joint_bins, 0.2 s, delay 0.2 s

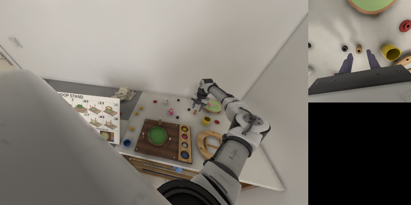R joints 19 92 -101 62 97 -82 47, 881 128 69, 0 -1 -100, -8 -100 1, 42. Torso joints 651. Base. Camera 236 51 649, 58 45 -68, 61 -79 0

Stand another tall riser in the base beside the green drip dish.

127 126 127 126 127 129 127 97 128 128 128 128
